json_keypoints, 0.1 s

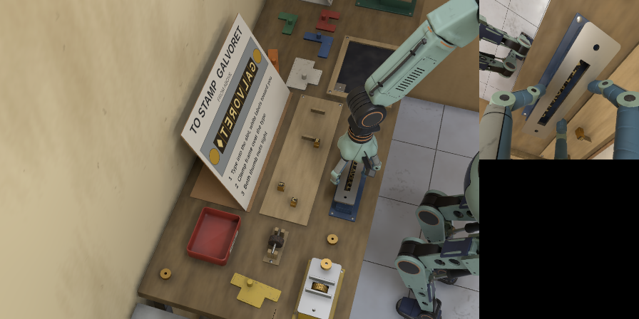R 312 229 56, 1 -1 -100, 98 20 0, 73, tips 0 -30 147, 43 30 145, -42 30 148. Base. Camera 90 1174 1422, 29 -50 -81, -88 -48 -2
{"arm": {"points": [311.4, 230.3, 175.5, 266.5, 220.2, 55.3, 357.9, 238.5, 55.7], "thumb": [0.0, -30.2, 146.7], "index": [42.6, 29.9, 145.2], "middle": [-42.2, 29.7, 147.6]}, "base": [0.0, 0.0, 0.000]}

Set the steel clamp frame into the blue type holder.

{"arm": {"points": [311.5, 230.1, 176.3, 273.8, 221.6, 56.2, 350.5, 236.9, 56.5], "thumb": [0.0, -11.5, 138.1], "index": [40.2, 15.5, 144.5], "middle": [-40.7, 15.0, 146.0]}}
